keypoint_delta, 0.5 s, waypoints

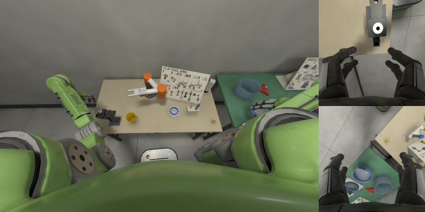R 594 550 222, 0 100 0, -71 0 71, 126, tips 18 -74 147, 18 74 147, -18 74 147, -18 -74 147. L -498 673 341, 0 100 0, -9 0 -100, 72, tips 18 45 146, 18 -44 146, -18 -44 146, -18 44 146. Base. Camera 1669, 0 89 45, 100 0 0

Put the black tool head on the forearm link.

R500500500499500501499500501m500500500r500500500 L499500500501501496502501505i500500500m500500500r500500500 B522400552
